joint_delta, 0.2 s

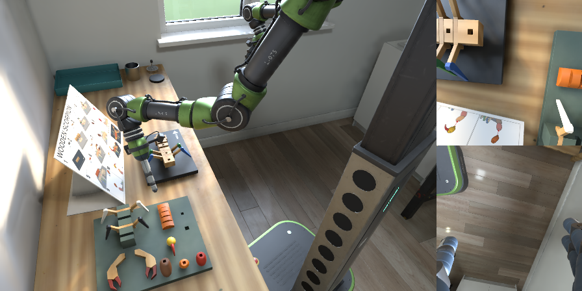R joints 4 50 25 -3 -116 -4, 646 -265 208, 0 0 -100, 100 0 0, 126, tips 0 -75 146, 12 74 147, -12 74 147. L joints 35 17 67 -23 -111 -62, 421 478 120, 4 -21 -98, -94 32 -11, 126, tips 0 102 127, 12 -102 129, -12 -102 129. Torso joints 822. Base. Camera -266 764 851, 57 -49 -66, -63 -77 3

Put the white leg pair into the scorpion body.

L514483525364588232500t500501499i500501500m500500500
